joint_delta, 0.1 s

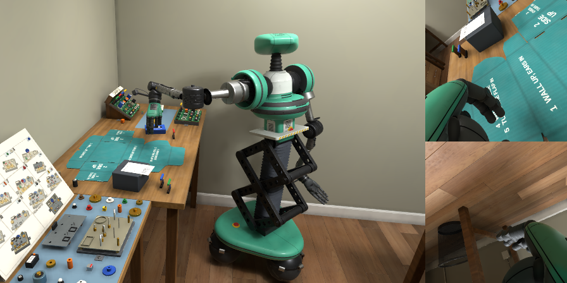R joints -22 8 0 48 0 -79 40, -200 -287 452, -95 32 -1, -20 -63 -75, 96, tips 15 -12 123, 21 106 124, 4 106 125, -13 107 122, -28 104 102. L joints 91 88 -88 95 70 -116 148, 348 573 888, 0 0 -100, 80 -60 0, 30, tips 15 -24 124, 24 -70 125, 6 -69 125, -10 -40 66, -22 -39 60. Torso joints 210. Base. Camera -1007 1406 1546, 67 -62 -41, -66 -75 7

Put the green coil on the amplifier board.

R501500500500500498500500t500500500i500500500m500500500r500500500l500500500 L499495500495500499499499t500500500i500500500m500500500r500500500l500500500 B503500495
